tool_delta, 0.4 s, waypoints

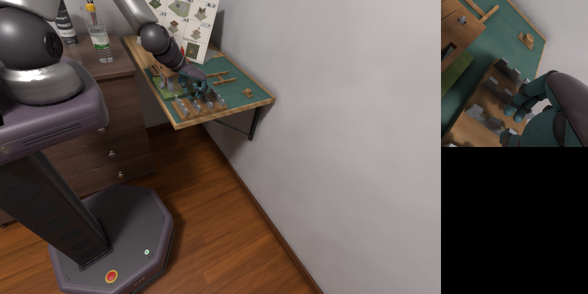R -58 442 669, 5 100 -8, 87 -1 49, 18, tips 15 30 125, 24 63 126, 7 63 125, -10 41 66, -21 39 60. Base. Camera 1293, 6 73 68, 100 -9 0

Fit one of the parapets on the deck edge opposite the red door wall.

R501500516500501500488t500505500i500492499m500494500r500500500l500500500 B500500500
